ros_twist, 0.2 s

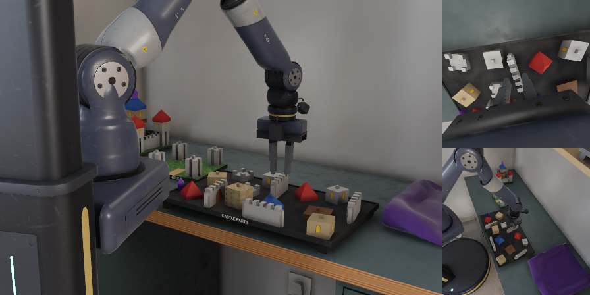R 427 -293 829, 0 -1 -100, -23 -97 0, 26. Base. Camera -829 -439 1202, 94 22 -25, 23 -97 1

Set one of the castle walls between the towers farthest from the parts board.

twist: {linear: {x: 0.002, y: -0.001, z: -0.030}, angular: {x: 0.00, y: 0.00, z: 0.04}}
gripper: {position: 0.026}
cmd_vel: {linear: {x: 0.000, y: 0.000}, angular: {z: 0.00}}
